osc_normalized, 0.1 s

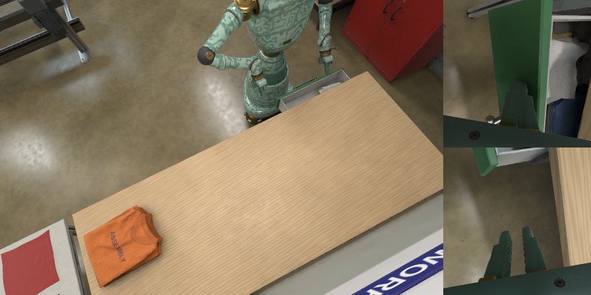R 341 -266 857, 45 7 -89, 89 0 45, 16. L 343 226 748, 59 0 -81, 78 -26 57, 0. Base. Camera 1049 -750 2189, -36 8 -93, 43 90 -9

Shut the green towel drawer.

[0.000, 0.000, 0.000, 0.000, 0.000, 0.000, 0.71, 0.059, 0.001, -0.003, 0.008, -0.026, 0.006, 1.00, 0.000, 0.000, 0.000]
